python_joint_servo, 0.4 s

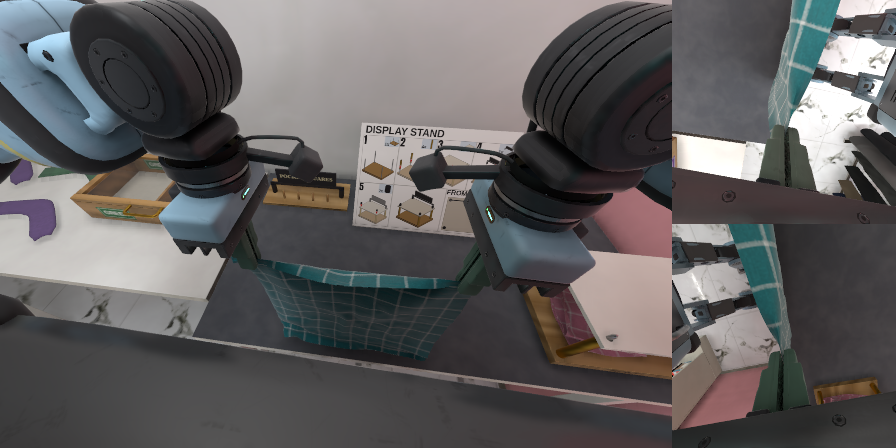R joints 119 37 -76 131 114 -99 7, 296 -127 1127, -7 0 -100, 100 0 -7, 2. L joints 115 40 -73 132 114 -101 6, 294 145 1125, -8 -1 -100, -100 -1 8, 2. Torso joints 473. Base. Head 8 50. Camera 144 11 1389, 64 9 -77, 14 -99 0
right.servo_j([2.072, 0.649, -1.334, 2.278, 1.993, -1.726, 0.120])
right.gripper.move(0.002)
left.servo_j([2.009, 0.705, -1.274, 2.302, 1.993, -1.766, 0.105])
left.gripper.move(0.002)
torso.move(0.473)
base.move(0.000, 0.000, 0.000)
head.move(0.139, 0.872)

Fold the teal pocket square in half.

right.servo_j([2.105, 0.638, -1.303, 2.243, 2.055, -1.756, 0.118])
right.gripper.move(0.005)
left.servo_j([2.053, 0.696, -1.255, 2.274, 2.054, -1.787, 0.105])
left.gripper.move(0.005)
head.move(0.139, 0.870)
